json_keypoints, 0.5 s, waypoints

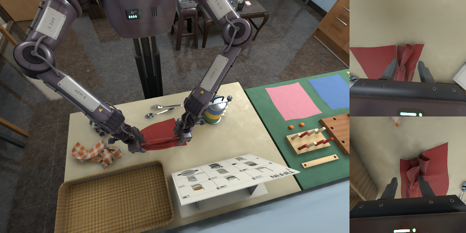R 496 -129 35, 0 26 -97, -100 0 0, 50. L 503 58 34, 0 -26 -97, 100 0 0, 50. Base. Camera 827 -47 844, -49 13 -86, 24 97 1
{"right": {"points": [495.9, -159.8, 150.9, 531.1, -128.6, 35.1, 461.1, -128.4, 35.0]}, "left": {"points": [502.8, 89.0, 150.4, 537.5, 58.2, 34.4, 467.8, 58.5, 34.4]}, "base": [0.0, 0.0, 0.000]}

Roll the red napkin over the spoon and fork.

{"right": {"points": [456.1, -166.3, 210.4, 481.8, -139.8, 93.5, 431.7, -139.7, 93.3]}, "left": {"points": [462.8, 86.2, 210.4, 487.9, 59.6, 93.4, 438.2, 59.8, 93.3]}, "base": [0.1, 0.0, 0.000]}
